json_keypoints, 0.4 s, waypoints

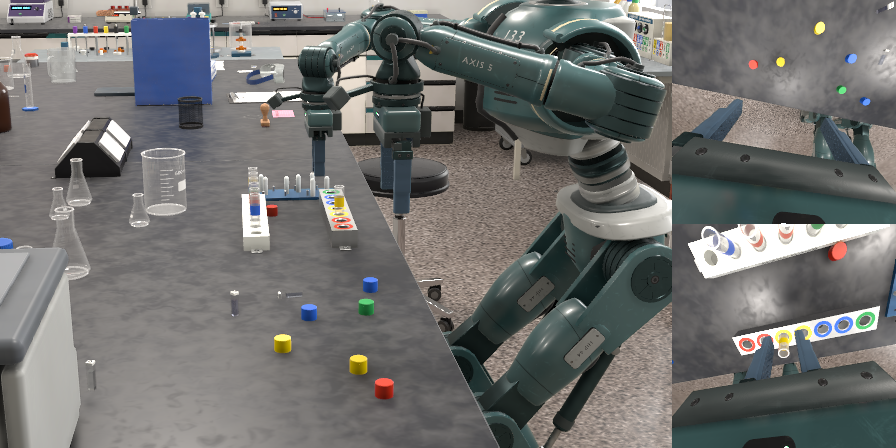R 435 -187 129, 0 0 -100, 0 -100 0, 31. L 387 458 253, 0 -1 -100, -1 -100 1, 110. Base. Camera 600 1770 613, -10 -95 -29, -99 10 0
{"right": {"points": [435.5, -187.5, 249.3, 435.4, -162.1, 129.3, 435.3, -212.7, 129.3]}, "left": {"points": [386.6, 458.4, 372.9, 386.2, 392.7, 253.3, 387.3, 522.7, 252.5]}, "base": [0.0, 0.0, 0.000]}

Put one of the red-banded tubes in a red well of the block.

{"right": {"points": [534.7, -213.7, 239.4, 534.5, -188.5, 119.4, 534.4, -239.0, 119.5]}, "left": {"points": [386.7, 458.4, 372.8, 386.2, 392.7, 253.2, 387.4, 522.7, 252.4]}, "base": [-0.1, 0.2, 0.000]}
